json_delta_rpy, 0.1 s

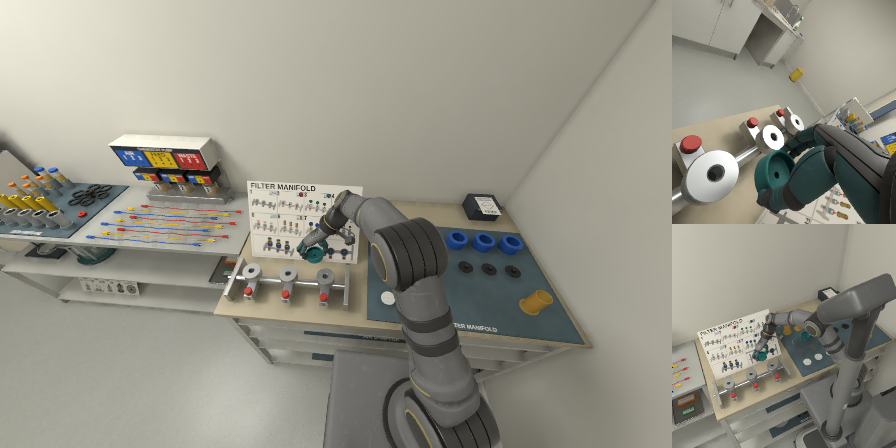R 435 283 955, 0 0 -100, -30 95 0, 49, tips 13 9 105, 17 70 105, 3 71 105. Base. Camera 19 168 1550, 68 8 -73, 11 -99 0

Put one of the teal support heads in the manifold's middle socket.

{"arm": {"position": {"x": -9.4, "y": 19.2, "z": 1.1}, "rotation": {"roll": -0.2, "pitch": -0.1, "yaw": 3.2}, "grip": 0.42}}
